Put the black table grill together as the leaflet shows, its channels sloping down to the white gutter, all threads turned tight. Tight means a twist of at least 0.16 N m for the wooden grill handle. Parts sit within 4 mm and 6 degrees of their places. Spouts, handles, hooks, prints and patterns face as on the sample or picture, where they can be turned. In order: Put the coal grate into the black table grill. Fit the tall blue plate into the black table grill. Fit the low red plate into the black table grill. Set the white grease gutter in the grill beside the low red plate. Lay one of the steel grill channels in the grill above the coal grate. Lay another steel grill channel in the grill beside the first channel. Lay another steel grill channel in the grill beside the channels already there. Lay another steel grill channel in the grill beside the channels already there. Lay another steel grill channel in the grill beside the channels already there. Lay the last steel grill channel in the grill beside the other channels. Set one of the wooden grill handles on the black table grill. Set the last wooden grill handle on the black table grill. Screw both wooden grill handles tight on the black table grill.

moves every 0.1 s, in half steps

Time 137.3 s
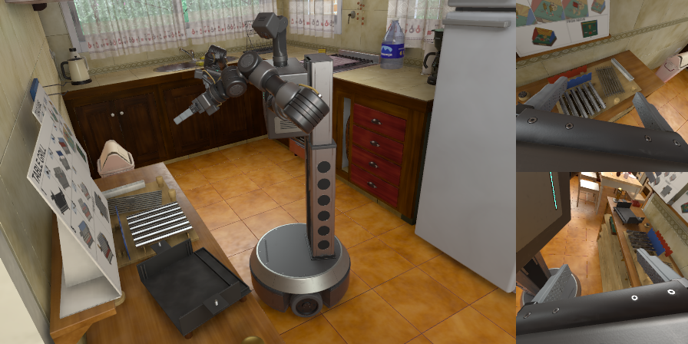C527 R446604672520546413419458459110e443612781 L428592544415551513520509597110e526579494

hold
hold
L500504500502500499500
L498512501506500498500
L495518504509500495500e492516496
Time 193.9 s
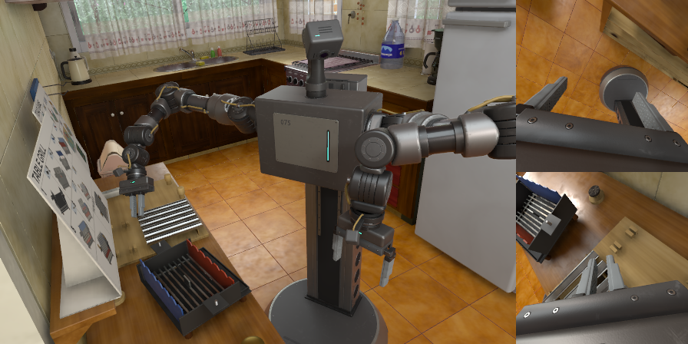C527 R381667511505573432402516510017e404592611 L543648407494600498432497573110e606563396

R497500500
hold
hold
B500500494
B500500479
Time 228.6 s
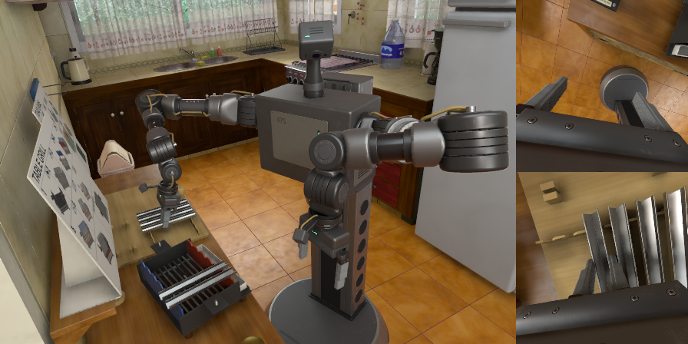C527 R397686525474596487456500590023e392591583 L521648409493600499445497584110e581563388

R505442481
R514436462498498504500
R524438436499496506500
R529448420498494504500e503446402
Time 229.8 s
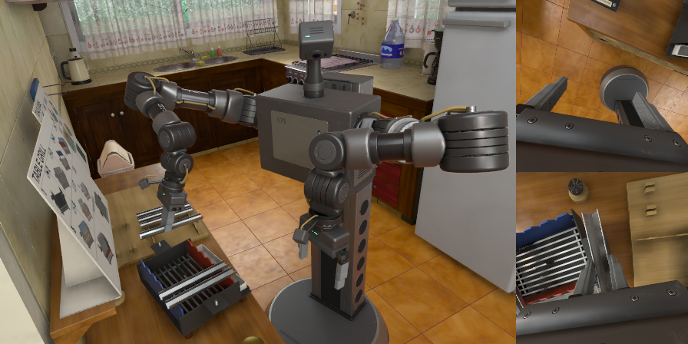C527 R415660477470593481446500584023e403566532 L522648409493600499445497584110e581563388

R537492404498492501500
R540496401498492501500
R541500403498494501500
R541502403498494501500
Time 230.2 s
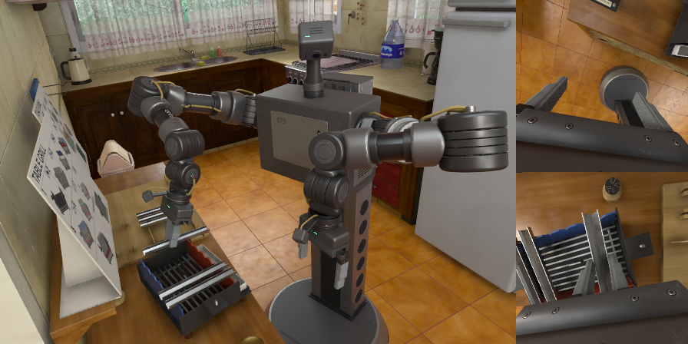C527 R423659457471593479442500582023e412567515 L522648409493600499445497584110e581563388

R538506405498492501500
R537512414500492500500
R532514430
R522514450500496500500
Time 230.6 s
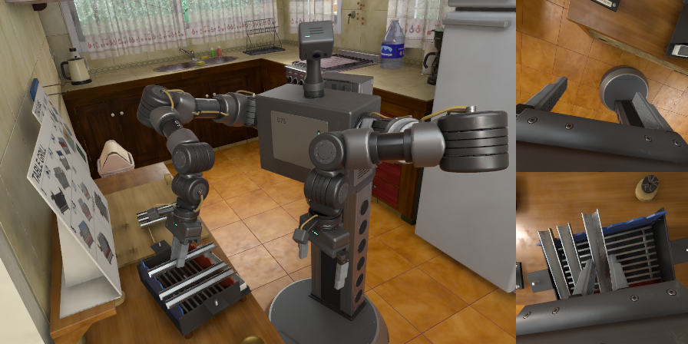C527 R431662439471593478439500579023e422571501 L522648409493600499445497584110e581563388

R510508474
hold
hold
R500498503
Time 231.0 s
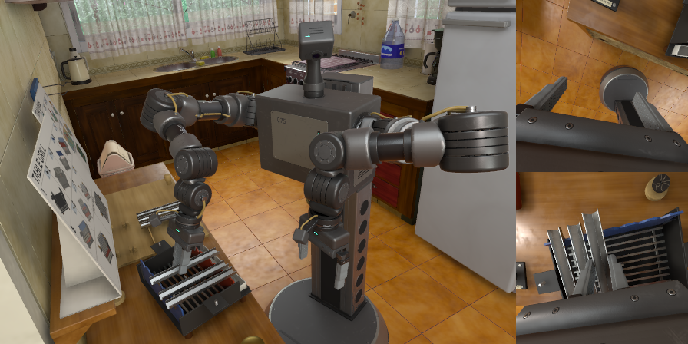C527 R432663435472593477438500578023e424572498 L522648409493600499445497584110e581563388

R501500502
R503510500
R501520502e502506496
R501522502
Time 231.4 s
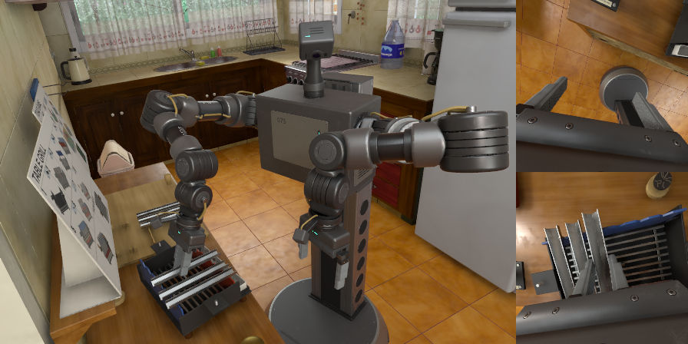C527 R432665435472593477438500578023e424573498 L522648409493600499445497584110e581563388

R501518502
R501518502
R500516500
hold
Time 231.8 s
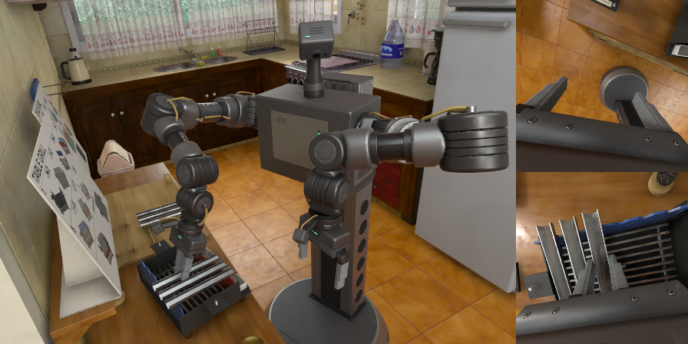C527 R432669436472593478437500578023e424576497 L522648409493600499445497584110e581563388

hold
hold
R502502499498502501510
R502502499498502501505
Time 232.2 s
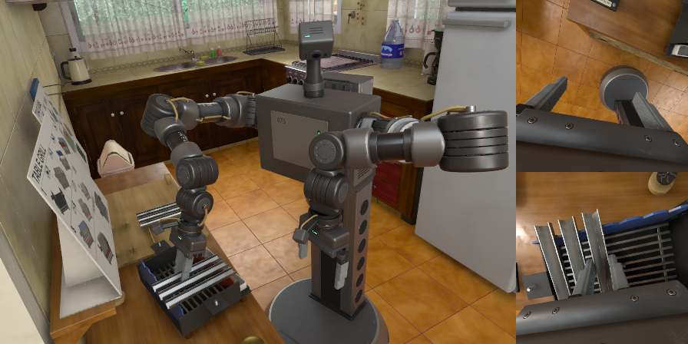C527 R432669436471593478438500578031e424576497 L522648409493600499445497584110e581563388

hold
hold
R499500498500500500500
R500490500
R500478500
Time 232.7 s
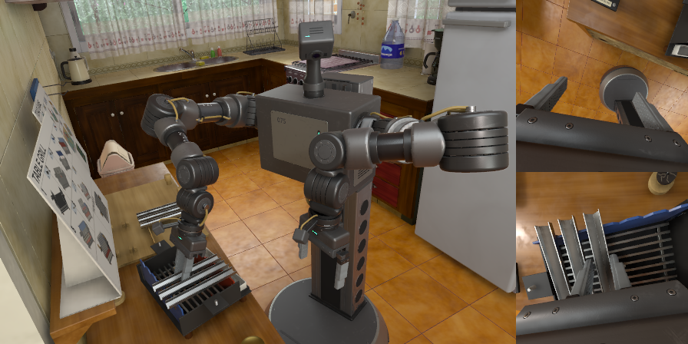C527 R432669436471593477438500578028e424575497 L522648409493600499445497584110e581563388

R498470504502498499500
R497468510
R491472522502500499500
R489478531
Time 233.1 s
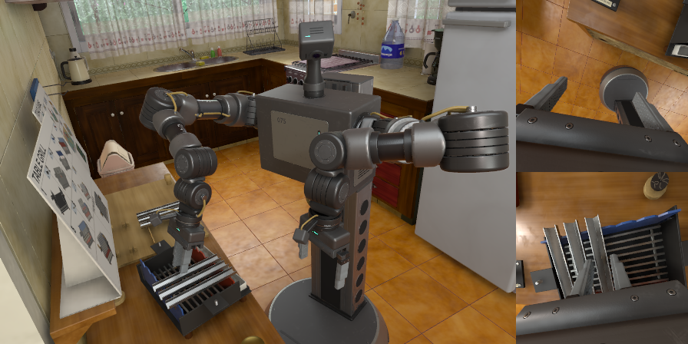C527 R432663438472593478437500578028e423571500 L522648409493600499445497584110e581563388

R485486537502502499500
R483492541
R482498552502504499500
R478502563502504499500
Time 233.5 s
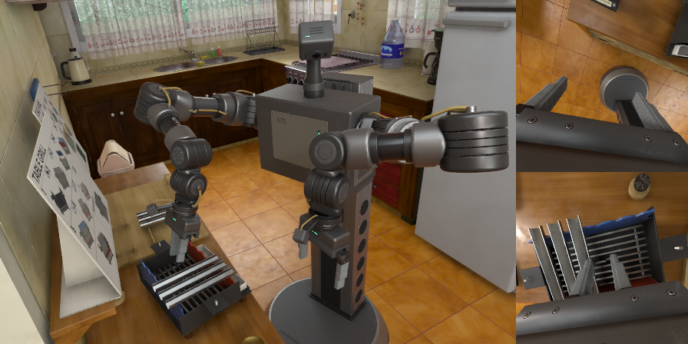C527 R428661447472594479438499579028e418569506 L522648409493600499445497584110e581563388

R468508580500506497500
R462514595500506497500e451498571
R461518603502508499500
R462520605502508499500
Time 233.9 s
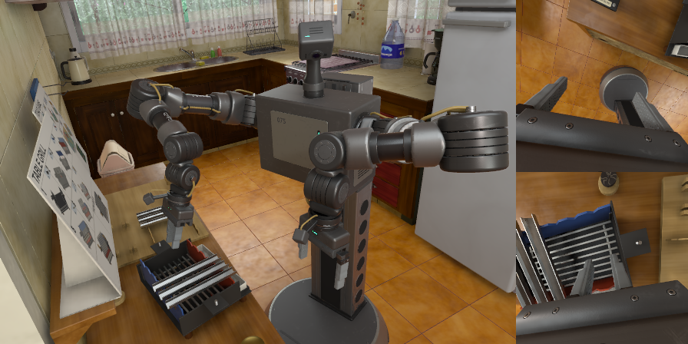C527 R421663466473594481442500582028e407569521 L521648409493600499445497584110e581563388

R462520605502506499500
R461522606503506498500
R459522605503508498500e462514595
R458524606502508499500e467516601
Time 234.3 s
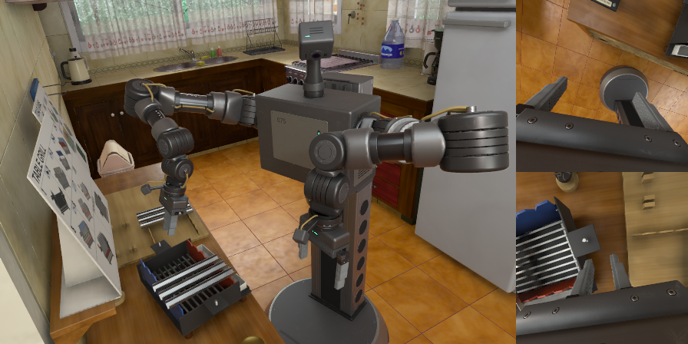C527 R413668488473595483446500584028e398572540 L522648409493600499445497584110e581563388

R459524605502508499500e469522610
R460524602500508497500e477528614
R458526603502508499500
R458526603502508499500
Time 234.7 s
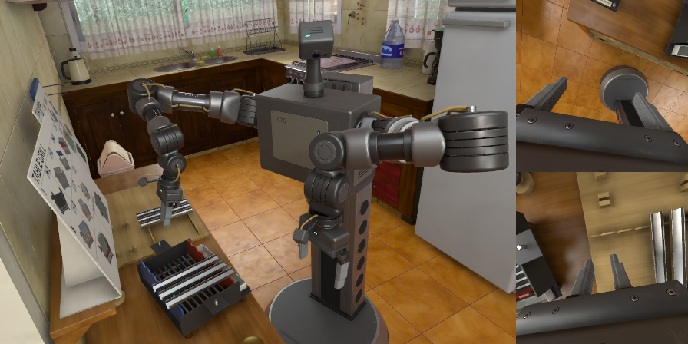C527 R403673510473595485451500587028e393578564 L522648409493600499445497584110e581563388

R460528602502506499500
R463528596502506499500
R470524579502506499500
R476516557e516536576
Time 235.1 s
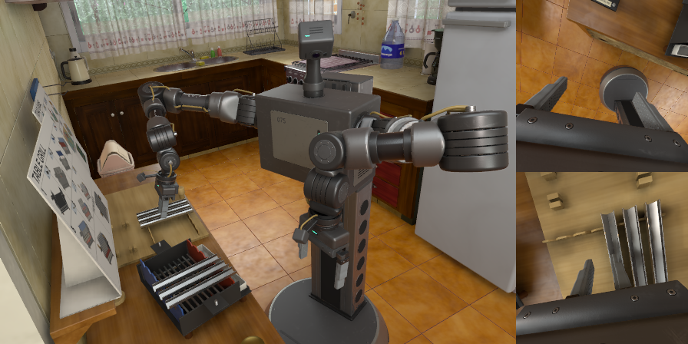C527 R396679530474596487455500589028e394586590 L521648409493600499445497584110e581563388

R486508528500502500500
R496504511
R500500500
hold
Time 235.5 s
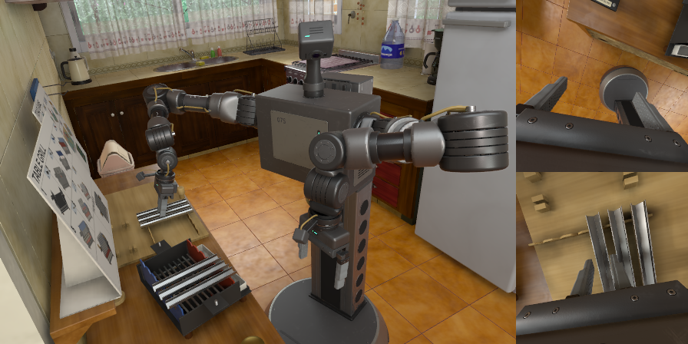C527 R394680534474596487456500590028e396590596 L522648409493600499445497584110e581563388

hold
hold
R497508500
R496516501
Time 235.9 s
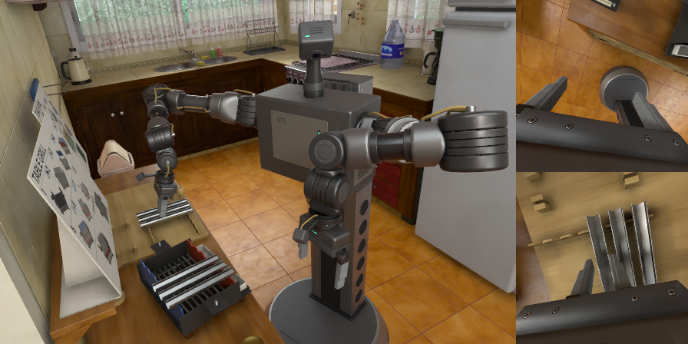C527 R394681533474596487456500590028e395590595 L522648409493600499445497584110e581563388

R496522501
R496524498
R496524498
R499520498
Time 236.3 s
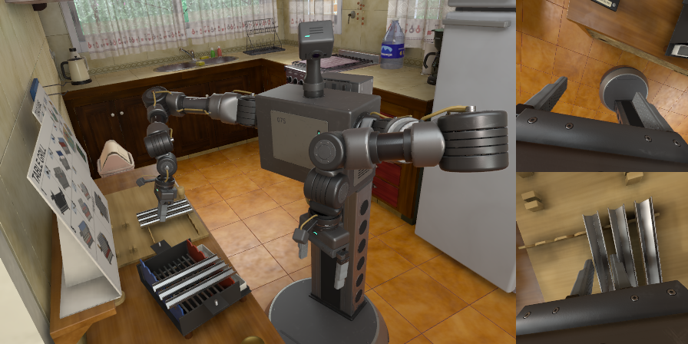C527 R393686533474596487456500590028e395592595 L521648409493600499445497584110e581563388

R500512500
R500504500
hold
R500500500500500500472
hold
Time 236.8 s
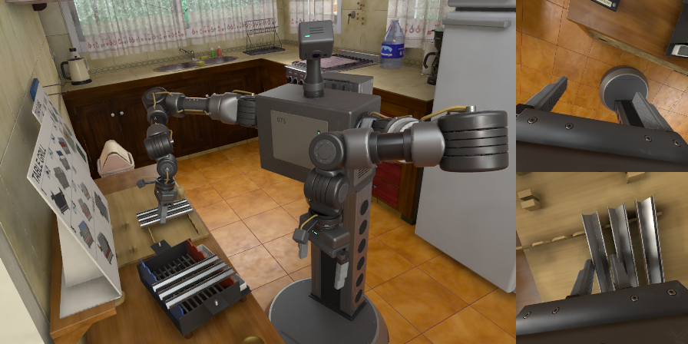C527 R393687533474596487456500590028e395593594 L522648409493600499445497584110e581563388

hold
hold
hold
hold
R500478500500500503500
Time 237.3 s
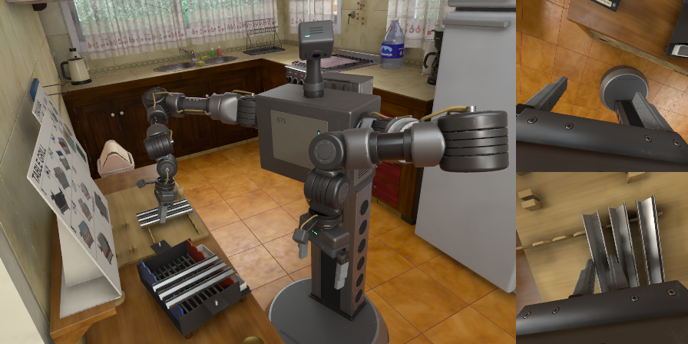C527 R393687533474596487456500590023e395593594 L522648409493600499445497584110e581563388

R501456494
R509438473498498504500
R520432447
R527438421500496503500
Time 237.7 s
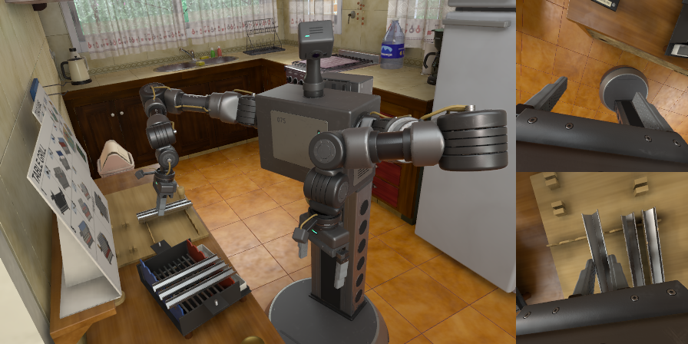C527 R395674526472595485455500589023e394587590 L522647409493600499445497584110e581563388

R534452406500494503500
R537462398498492504500
R539466397497492502500e506448377
R539468397498492501500e517440378
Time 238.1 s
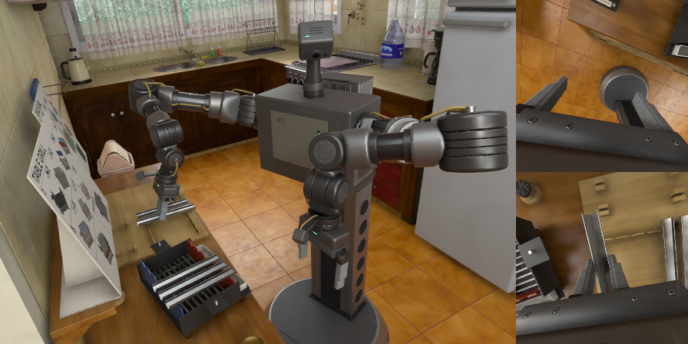C527 R403666504470594483450500587023e393577564 L521648409493600499445497584110e581563388

R538468395498492501500e525450385
R539472394498492501500e528466392
R539476394498492501500e532476397
R539480394497492502500e536484399
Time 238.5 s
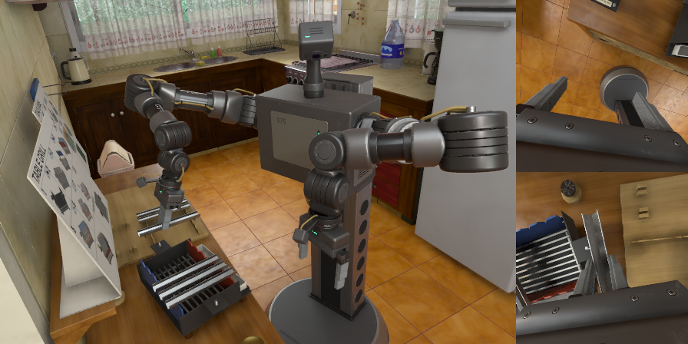C527 R411661482470594481445500584023e399568541 L522648409493600499445497584110e581563388

R539486394497492502500e538490405
R539492394498492501500
R538498392498492501500
R540504391498492501500
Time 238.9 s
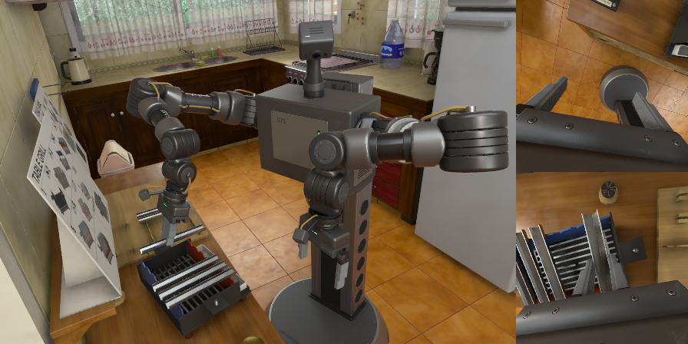C527 R420660459471593478441500581023e408568521 L522648409493600499445497584110e581563388

R540512398500494500500
R533514419500494500500
R523514442
R511508471
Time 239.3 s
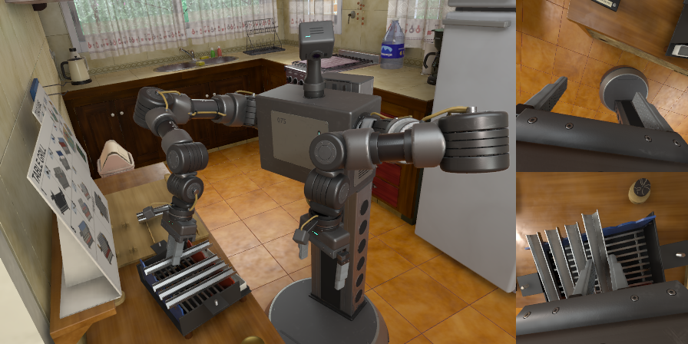C527 R426663443471593478438500579023e417572506 L522648409493600499445497584110e581563388

hold
R498498501
R498498501
R500500500500498500500
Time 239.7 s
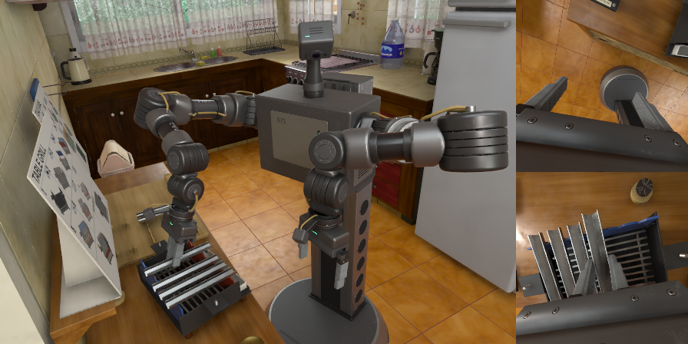C527 R426663443471593477438500579023e417572505 L521648409493600499445497584110e581563388

R500512500e500500500
R498522501
R498522501
R498518501
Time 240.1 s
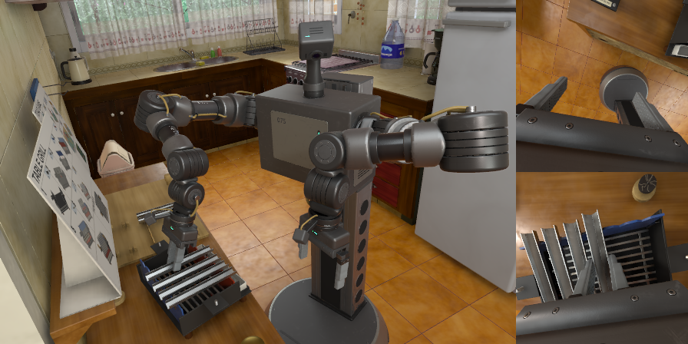C527 R426667443471593477437500578023e417574504 L522648409493600499445497584110e581563388

R498516501
R501516502
hold
hold
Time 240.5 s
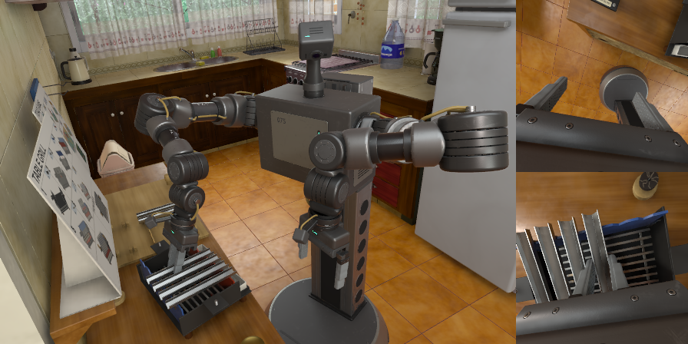C527 R426669443471593477437500578023e417576504 L521648409493600499445497584110e581563388

hold
R502502499500500500510
R502502499500500500505
hold
hold
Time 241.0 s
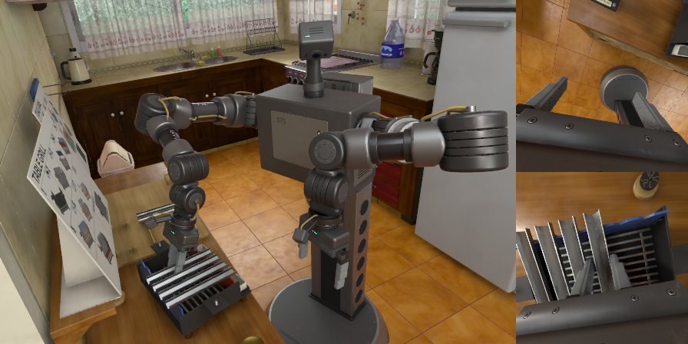C527 R426670443471593477437500578028e417576504 L522648409493600499445497584110e581563388

R500498500
R500488500
R498476501
R496470505
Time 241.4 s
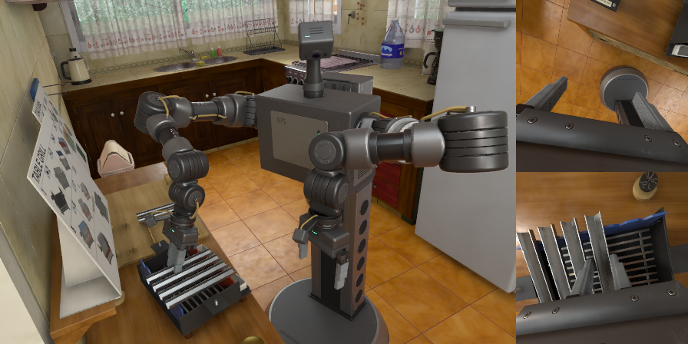C527 R426667443472593477437500578028e417575504 L522648409493600499445497584110e581563388

R496470511
R493472520502502499500
R489478529
R485486537
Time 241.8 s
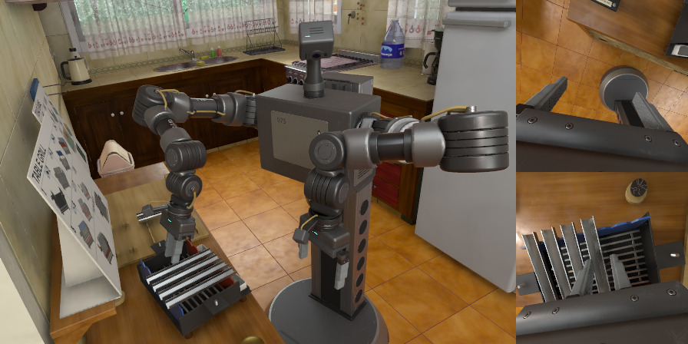C527 R425661447472593478438500579028e415571508 L522648409493600499445497584110e581563388

R485492542502502499500
R482498552500504497500
R478504563500504497500
R471510580502506499500e464498561
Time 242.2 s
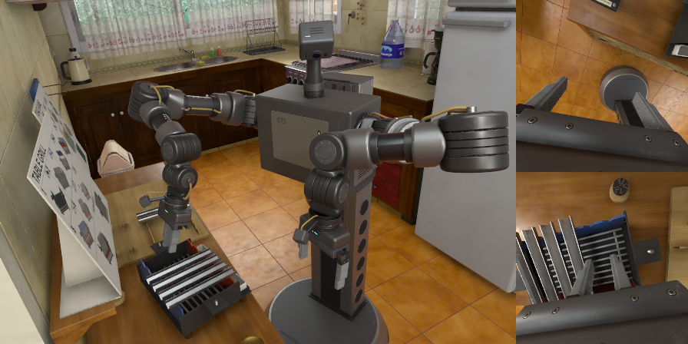C527 R421661458472594479440500580028e409570518 L522648409493600499445497584110e581563388

R466516594502506499500e459502572
R464518604502506499500e456506584
R462520608502508499500e457512591
R462522605502508499500e462516592
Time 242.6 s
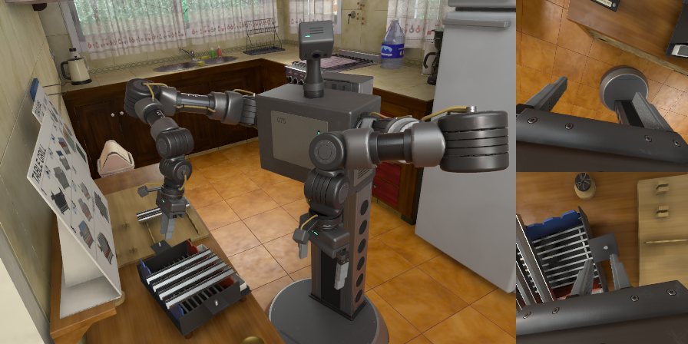C527 R413664479472594481444500583028e400571535 L522648409493600499445497584110e581563388

R462524605503508498500e464518601
R462524605502506496500e470522609
R462524605502506499500
R463522606502508499500
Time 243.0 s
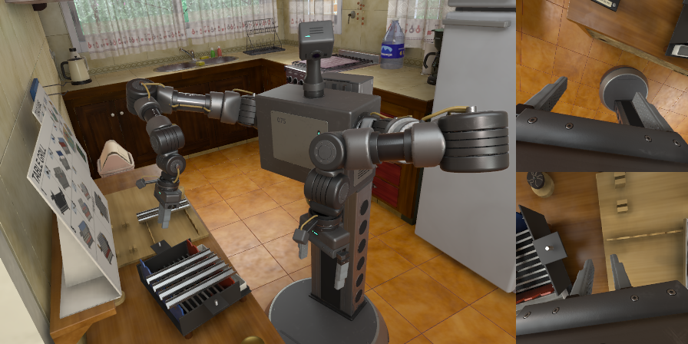C527 R405670501473595483448500585028e393576557 L522648409493600499445497584110e581563388

R462522605503508498500
R462524605503506498500
R464526604502506499500
R464526604502508499500e520536628
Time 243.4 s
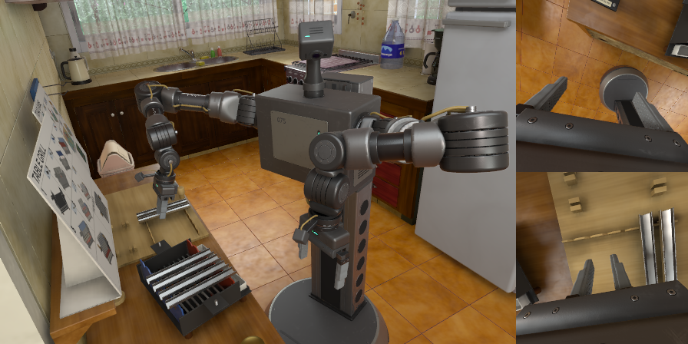C527 R397675523473595485452500588028e393584584 L522648409493600499445497584110e581563388

R463524599502508499500e530534624
R469522582
R481516557500504500500
R490510530
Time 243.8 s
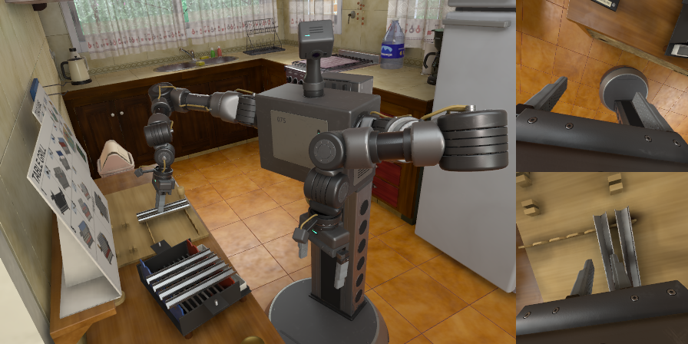C527 R390679541474596487456500590028e399591605 L522648409493600499445497584110e581563388

hold
R499500498
hold
hold
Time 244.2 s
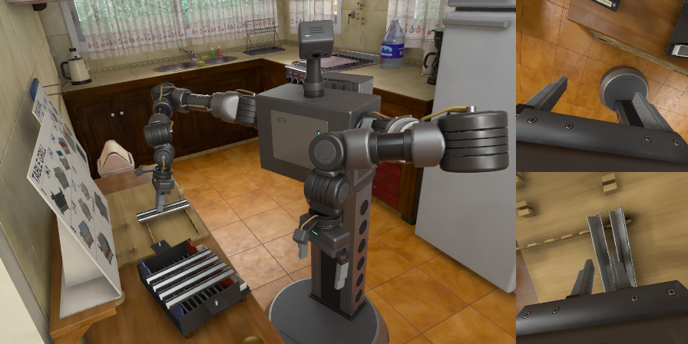C527 R390680542474596487456500590028e400592607 L522648409493600499445497584110e581563388

R498508501
R496516501
R494522499
R494524499e496516495
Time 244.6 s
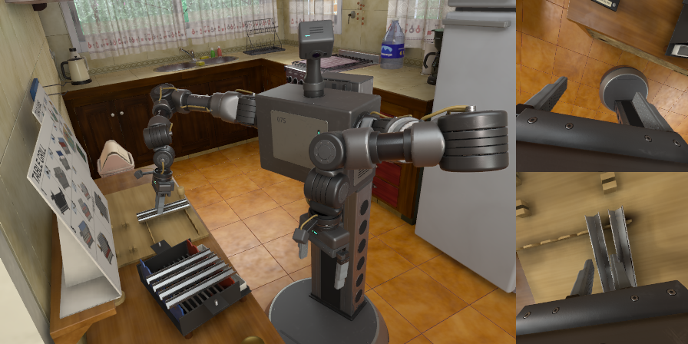C527 R389683542474596487456500590028e399593606 L522648409493600499445497584110e581563388

R497524500e496522498
R497522500
hold
R500504500
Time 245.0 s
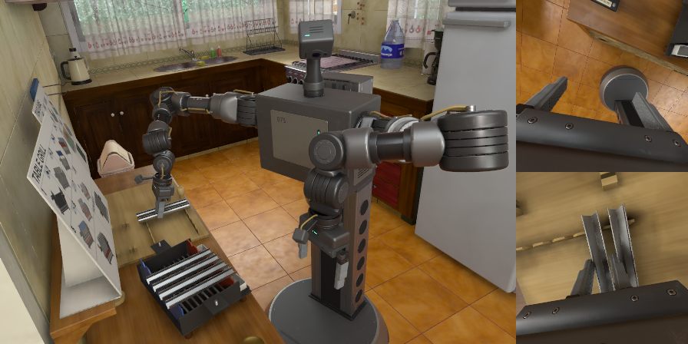C527 R388687542474596487456500590028e399596606 L521648409493600499445497584110e581563388

hold
R502500499502500499472
R500500500
hold
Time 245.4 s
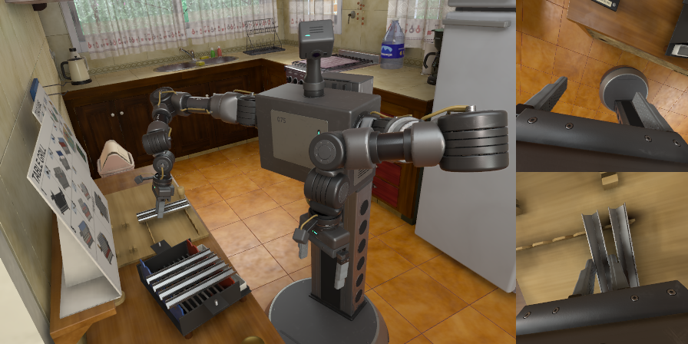C527 R388687542474596488456500590024e399596605 L522648409493600499445497584110e581563388

hold
hold
hold
R500478500498500501500
R502456493
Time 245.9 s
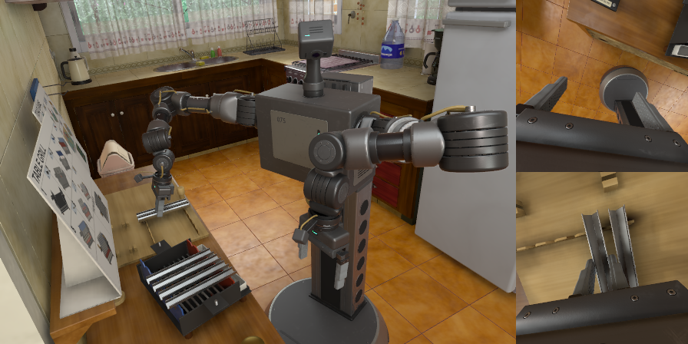C527 R388684542474596487456500590023e399595606 L521648409493600499445497584110e581563388

R509440473500498503500
R518434445500496503500
R526442419498494504500
R531454403498492504500e471450391
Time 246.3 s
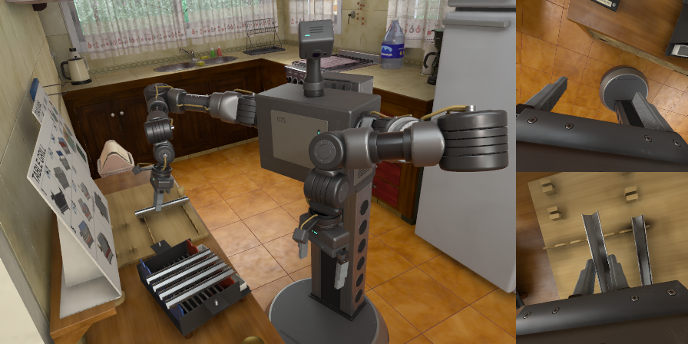C527 R393672529472595485453500588023e396589597 L522648409493600499445497584110e581563388

R535464398500492503500
R535468395498492501500e488444370
R538470392498492501500e498442370
R537472394498494501500e508450375
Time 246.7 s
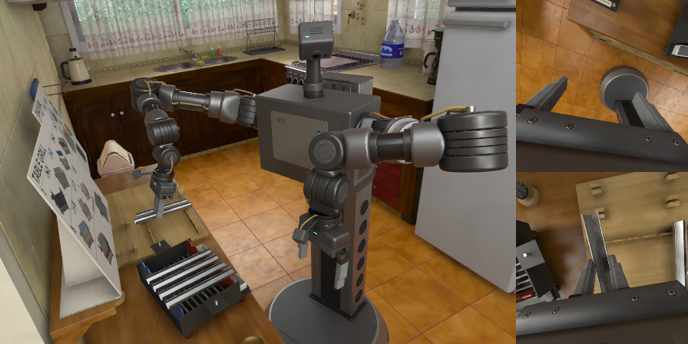C527 R400665506471594483449500586023e393577570 L521648409493600499445497584110e581563388

R537474394497494502500e512466385
R535476395497492502500e520476389
R537478394498492501500e525476392
R538480392498492501500e532480394
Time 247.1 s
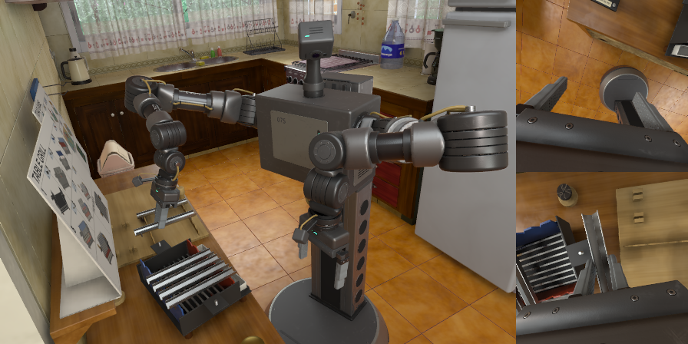C527 R408661484471594480444500583023e397571545 L521648409493600499445497584110e581563388

R538486392498492501500e536490399
R538492392498492501500e538498402
R538502395498492501500e541506405
R537510398498492501500e543512411
